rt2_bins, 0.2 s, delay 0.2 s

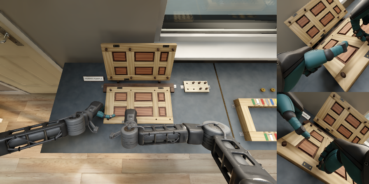R 327 52 64, 0 0 -100, 100 0 0, 6, tips 15 35 124, 24 56 126, 6 56 125, -11 43 56. L 368 226 64, 1 0 -100, -96 29 -1, 0, tips 109 -41 66, 20 -42 64, 6 -40 64, -10 -38 58. Base. Head 0 69. Camera 216 0 785, 36 0 -93, 0 -100 0

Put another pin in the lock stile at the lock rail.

0 127 128 125 128 128 128 255 128 128 128 128 128 128 128 128 128 128 128 128 128 128 128 128 128 128 255 128 128 128 128 128 128 128 128 128 128 128 128 128 128 128 128 128
